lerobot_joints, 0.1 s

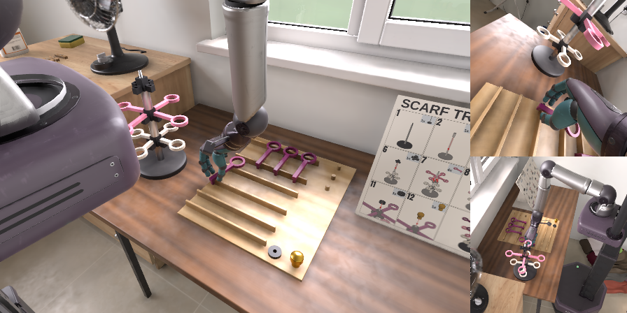R joints -2 82 3 91 -101 -35 16, 424 146 43, -4 -1 -100, -2 100 -1, 22, tips 15 28 125, 24 65 125, 6 66 125, -10 40 66, -22 39 59. Torso joints 892. Base. Camera 51 -325 563, 55 57 -61, 70 -71 -3
{"j1.pos": -2.4, "j2.pos": 81.7, "j3.pos": 2.9, "j4.pos": 91.4, "j5.pos": -101.3, "j6.pos": -34.6, "j7.pos": 15.8, "grip.pos": 23, "thumb_x.pos": 15.3, "thumb_y.pos": 28.1, "thumb_z.pos": 124.6, "index_x.pos": 24.0, "index_y.pos": 65.4, "index_z.pos": 125.5, "middle_x.pos": 5.9, "middle_y.pos": 65.7, "middle_z.pos": 125.1, "ring_x.pos": -9.8, "ring_y.pos": 40.2, "ring_z.pos": 65.8, "little_x.pos": -21.6, "little_y.pos": 39.4, "little_z.pos": 59.0, "t1.pos": 891.5, "forward.pos": 0.0, "left.pos": 0.0, "turn_left.pos": 0.0}

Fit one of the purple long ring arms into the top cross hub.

{"j1.pos": -2.4, "j2.pos": 81.7, "j3.pos": 2.9, "j4.pos": 91.4, "j5.pos": -101.2, "j6.pos": -34.5, "j7.pos": 15.6, "grip.pos": 17, "thumb_x.pos": 15.3, "thumb_y.pos": 34.1, "thumb_z.pos": 124.6, "index_x.pos": 24.0, "index_y.pos": 60.4, "index_z.pos": 125.5, "middle_x.pos": 5.9, "middle_y.pos": 61.7, "middle_z.pos": 125.1, "ring_x.pos": -9.8, "ring_y.pos": 40.4, "ring_z.pos": 65.4, "little_x.pos": -21.4, "little_y.pos": 39.4, "little_z.pos": 58.7, "t1.pos": 891.4, "forward.pos": 0.0, "left.pos": 0.1, "turn_left.pos": 0.0}
